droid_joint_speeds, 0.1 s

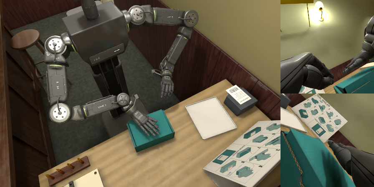R joints 57 27 -97 109 -2 -66 86, 486 21 920, 30 12 -95, 89 31 32, 25, tips 47 87 63, 23 120 81, 3 129 86, -14 122 81, -34 103 71. L joints 45 74 -104 124 -91 -49 157, 401 170 990, 60 -58 -56, -60 15 -79, 0, tips 12 -35 104, 18 -43 106, 4 -41 105, -11 -42 102, -23 -44 92. Torso joints 819. Base. Camera 887 -135 1818, -55 20 -81, 47 88 -10

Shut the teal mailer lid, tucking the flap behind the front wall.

[0.06, 0.09, -0.06, 0.15, 0.11, 0.01, -0.13, 0.69, 0.000, 0.000, 0.000, 0.000, 0.000, 0.000, 0.000, 0.000, 0.000, 0.000, 0.000, 0.000, 0.000, 0.000, 0.000, 0.02, 0.14, 0.04, -0.04, -0.16, 0.04, 0.25, 0.99, 0.000, 0.000, 0.000, 0.000, 0.000, 0.000, 0.000, 0.000, 0.000, 0.000, 0.000, 0.000, 0.000, 0.000, 0.000, 0.004, 0.000, 0.000, 0.00]
